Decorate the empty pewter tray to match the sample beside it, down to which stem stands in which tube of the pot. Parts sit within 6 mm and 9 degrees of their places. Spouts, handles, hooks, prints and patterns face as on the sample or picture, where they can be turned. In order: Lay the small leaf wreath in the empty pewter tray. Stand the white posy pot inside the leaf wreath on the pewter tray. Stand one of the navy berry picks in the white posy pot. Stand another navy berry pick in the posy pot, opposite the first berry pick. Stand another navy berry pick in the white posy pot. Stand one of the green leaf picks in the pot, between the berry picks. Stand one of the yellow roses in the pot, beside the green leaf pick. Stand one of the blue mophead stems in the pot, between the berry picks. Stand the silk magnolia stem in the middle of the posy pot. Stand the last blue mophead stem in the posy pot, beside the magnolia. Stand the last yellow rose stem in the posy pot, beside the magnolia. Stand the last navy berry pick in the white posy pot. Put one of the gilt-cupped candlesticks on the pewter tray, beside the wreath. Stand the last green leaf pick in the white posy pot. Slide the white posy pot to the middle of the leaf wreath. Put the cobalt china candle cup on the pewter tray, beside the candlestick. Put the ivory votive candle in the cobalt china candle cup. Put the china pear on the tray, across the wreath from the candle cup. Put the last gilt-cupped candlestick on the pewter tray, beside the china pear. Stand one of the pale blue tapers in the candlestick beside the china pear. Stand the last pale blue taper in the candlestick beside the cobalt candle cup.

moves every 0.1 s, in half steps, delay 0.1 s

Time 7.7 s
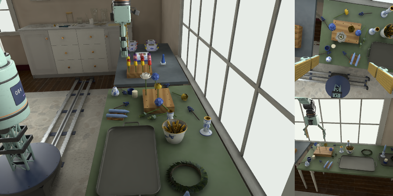C528 R469588549500600500506500400176e379427545

hold
R505506489
R513514472
R522526449
R530534430500500500493
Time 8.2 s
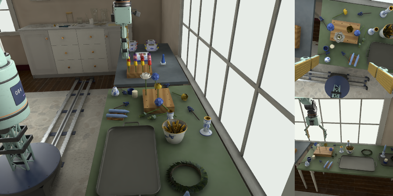C528 R472590543500600500506500400176e382429542

R535538416
R538544407500500498480
R540544405
R540546405498500498468
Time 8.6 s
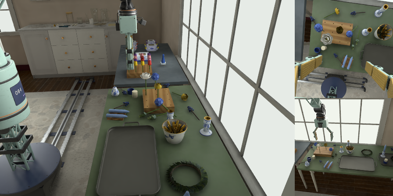C528 R479599525499600501506501400148e391437531

R540544405498498498500
R540544405498496498468
R540544405498490496500
R540546405498482496468
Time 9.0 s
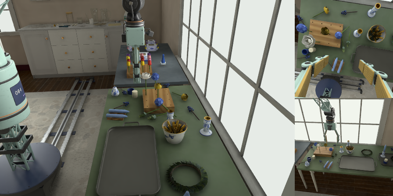C528 R488608505499600501510502400107e400447519

R538544405496474496500
R540544405496472496468
R540544405498472496500
R540544405498472496473
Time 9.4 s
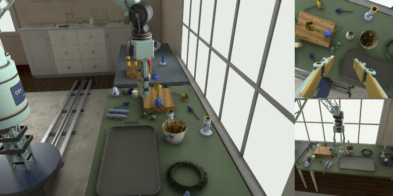C528 R496617485499600501529502404066e407459507

R540544405498470496500
R540544405496470496500
R540546405496472496500
R540546405498472496500
